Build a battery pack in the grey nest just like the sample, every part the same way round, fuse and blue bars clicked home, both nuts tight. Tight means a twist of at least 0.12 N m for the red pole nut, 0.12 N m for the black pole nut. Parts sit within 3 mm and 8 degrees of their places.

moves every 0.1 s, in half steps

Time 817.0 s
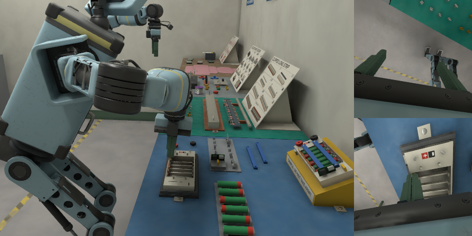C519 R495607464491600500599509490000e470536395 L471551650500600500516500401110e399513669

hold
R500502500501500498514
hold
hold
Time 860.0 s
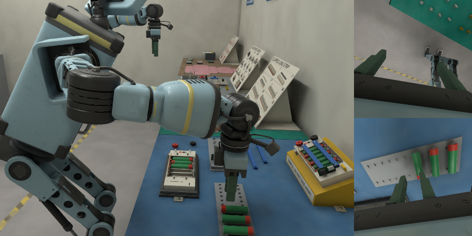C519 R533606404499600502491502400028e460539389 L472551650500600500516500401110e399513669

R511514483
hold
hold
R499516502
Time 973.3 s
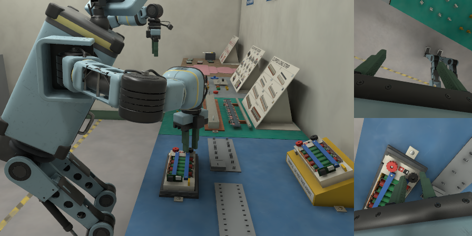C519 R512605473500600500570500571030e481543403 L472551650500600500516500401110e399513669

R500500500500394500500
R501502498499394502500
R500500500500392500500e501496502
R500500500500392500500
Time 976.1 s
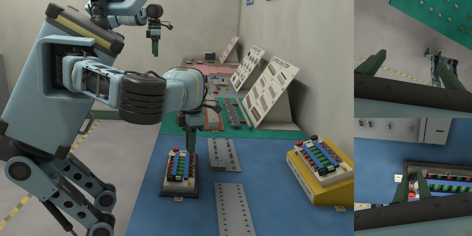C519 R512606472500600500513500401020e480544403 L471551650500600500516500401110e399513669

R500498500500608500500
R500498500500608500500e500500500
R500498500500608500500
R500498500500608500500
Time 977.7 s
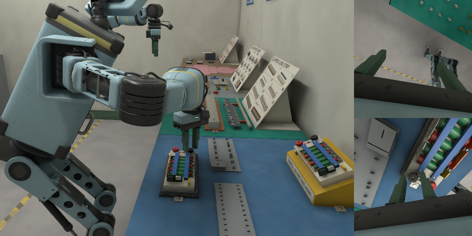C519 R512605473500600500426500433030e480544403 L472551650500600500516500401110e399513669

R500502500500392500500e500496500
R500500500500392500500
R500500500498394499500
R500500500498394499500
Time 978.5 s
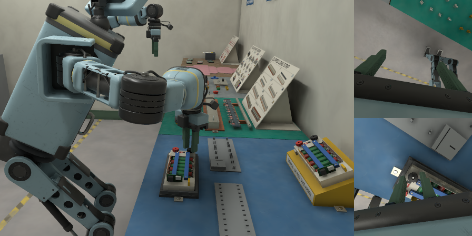C519 R512605473500600500569500427030e480544403 L472551650500600500516500401110e399513669

R500500500500392500500e500496500
R500500500498392499500
R500500500498392499500
R500502500500392500500e500494500
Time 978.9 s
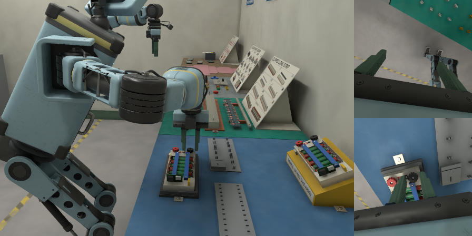C519 R512605473500600499600500499030e481543403 L472551650500600500516500401110e399513669

R500500500500392500500
R500500500500392500500
R500500500499392502500
R500500500500392500500e501496502
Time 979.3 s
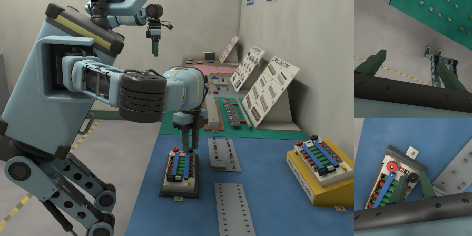C519 R512605472500600500571500571030e481543403 L471551650500600500516500401110e399513669

R500500500500392500500
R500498500500392500500
R500500500500392500500
R500500500500392500500e501496502
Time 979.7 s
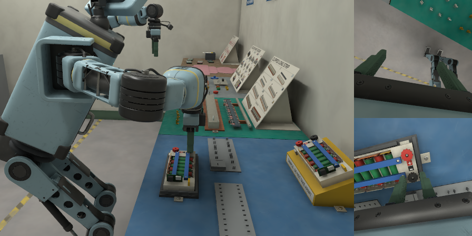C519 R512605473500600500498500600030e481543403 L471551650500600500516500401110e399513669

R500500500500392500500
R500500500500392500500
R500502500500408500481e500496500
R501500498500484500500
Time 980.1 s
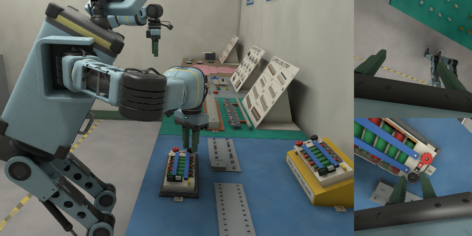C519 R512606473500600500430500571026e481542403 L472551650500600500516500401110e399513669

R500498500500564500500
R500500500500604500500
R500500500500612500500e502496501
R500500500500614500500
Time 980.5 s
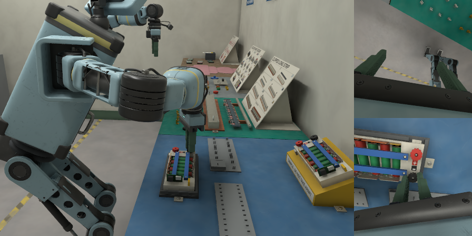C519 R512606472500600500484500599019e481542403 L472551650500600500516500401110e399513669

R500498500500614500500
R500498500500612500500
R500500500500612500500
R500500500501612498500e498500499
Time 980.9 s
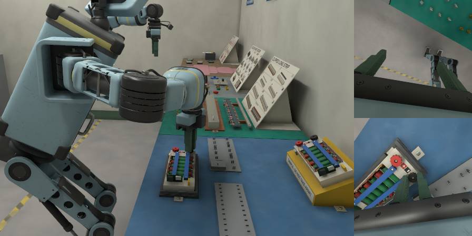C519 R512606472500600500563500578019e481543403 L472551650500600500516500401110e399514669

R500498500501612498500
R500498500500612500500
R500500500500614500500e502498501
R500500500500614500500
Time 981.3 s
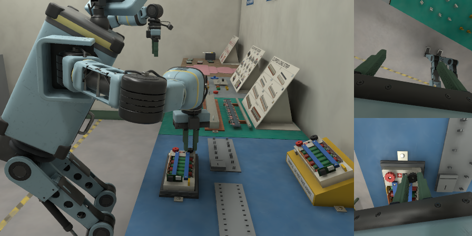C519 R512606472500600500600500506019e481543403 L472551650500600500516500401110e399513669

R500498500501612498500
R500498500501612498500
R500500500500606500500e500500500
R500500500500566500500
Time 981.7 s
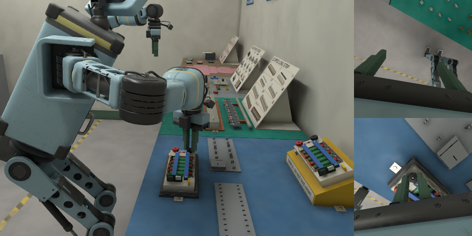C519 R512606472500600500573500432019e481544403 L472551650500600500516500401110e399513669

R500498500501524498500
hold
hold
R500500500500546500500
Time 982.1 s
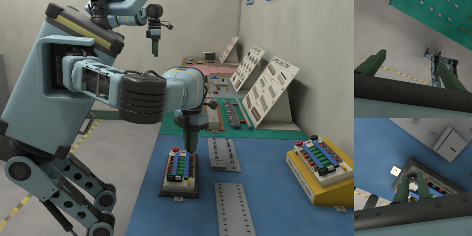C519 R512605472500600500565500424019e480543403 L472551650500600500516500401110e399513669

R500500500500586500500
R500498500500566500500
hold
hold
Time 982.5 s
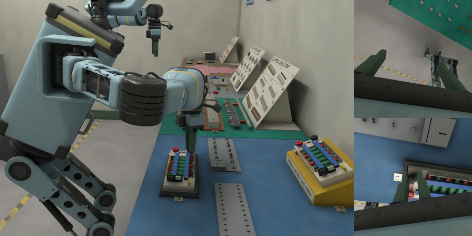C519 R512606472500600500530500405018e480544403 L472551650500600500516500401110e399513669

R500498500500502500500
R500498500500502500514
hold
hold
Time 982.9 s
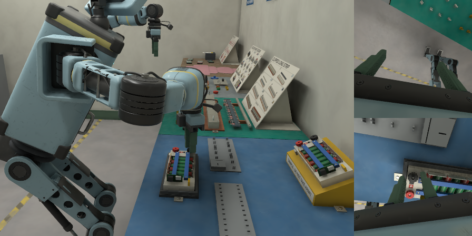C519 R512605472500600500529500404032e480544403 L471551650500600500516500401110e399513669

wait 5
R500502500
hold
R500502500
hold
hold
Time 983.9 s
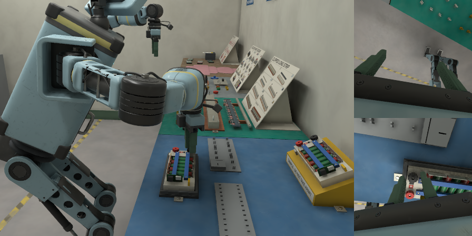C519 R512606472500600500529500404032e480544403 L472551650500600500516500401110e399513669

R498470499
R497440497e495474494
R490428491e489466488
R479430481
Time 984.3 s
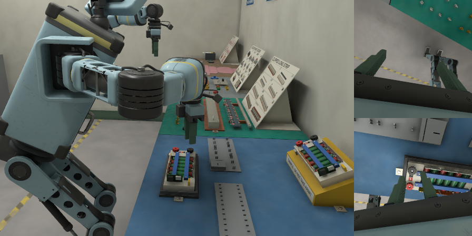C519 R511596472500600500529500404032e479540401 L472551650500600500516500401110e399513669

R466436469
R457440462
R452446457
R454450459
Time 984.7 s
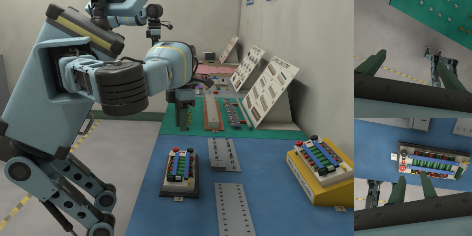C519 R502582464501600500529500404032e470536395 L471551650500600500516500401110e399514669

R470468474
hold
hold
hold
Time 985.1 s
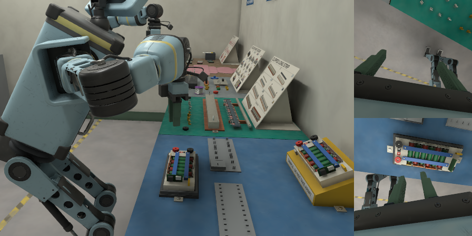C519 R498578461500600500529500404032e466536392 L472551650500600500516500401110e399514669

hold
hold
hold
hold
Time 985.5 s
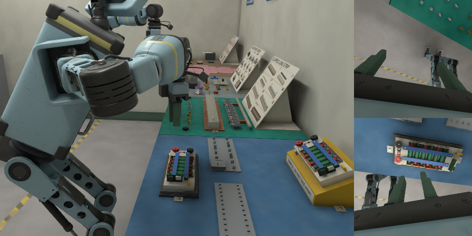C519 R498578461500600500529500404032e466536392 L471551650500600500516500401110e399514669

hold
hold
hold
hold
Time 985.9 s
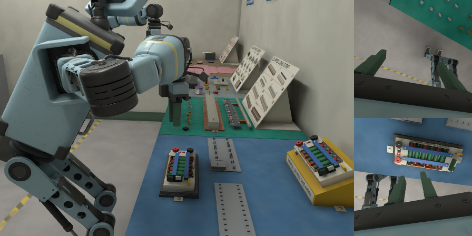C519 R498578461500600500529500404032e466536392 L472551650500600500516500401110e399514669

done
